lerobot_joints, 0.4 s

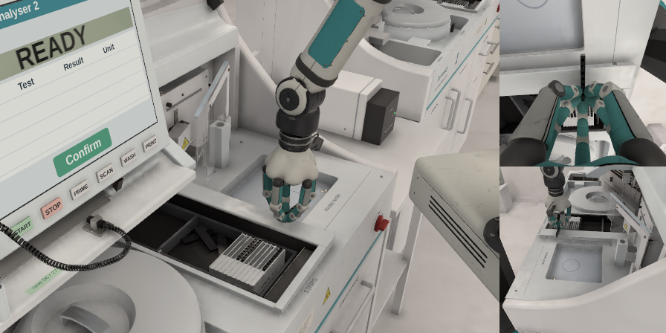R joints -46 37 117 9 26 -128, 363 346 92, -4 5 -100, -97 23 5, 7, tips 0 -14 145, 14 -4 146, 6 7 146, -6 9 145, -8 -3 147. Torso joints 878. Camera -553 695 792, 82 -24 -52, -26 -96 4
{"j1.pos": -46.5, "j2.pos": 36.7, "j3.pos": 117.2, "j4.pos": 9.0, "j5.pos": 25.9, "j6.pos": -128.3, "grip.pos": 4, "thumb_x.pos": 0.0, "thumb_y.pos": -14.3, "thumb_z.pos": 145.3, "index_x.pos": 14.1, "index_y.pos": -3.7, "index_z.pos": 145.5, "middle_x.pos": 6.3, "middle_y.pos": 6.9, "middle_z.pos": 146.1, "ring_x.pos": -6.4, "ring_y.pos": 8.7, "ring_z.pos": 145.3, "little_x.pos": -7.7, "little_y.pos": -3.2, "little_z.pos": 146.6, "t1.pos": 878.3}

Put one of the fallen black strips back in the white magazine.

{"j1.pos": -47.4, "j2.pos": 36.4, "j3.pos": 117.9, "j4.pos": 9.9, "j5.pos": 26.0, "j6.pos": -132.7, "grip.pos": 0, "thumb_x.pos": 0.0, "thumb_y.pos": -10.3, "thumb_z.pos": 143.3, "index_x.pos": 7.1, "index_y.pos": -6.7, "index_z.pos": 142.6, "middle_x.pos": -1.7, "middle_y.pos": 1.9, "middle_z.pos": 141.1, "ring_x.pos": -2.4, "ring_y.pos": 4.7, "ring_z.pos": 142.3, "little_x.pos": 2.8, "little_y.pos": 5.3, "little_z.pos": 138.6, "t1.pos": 878.3}
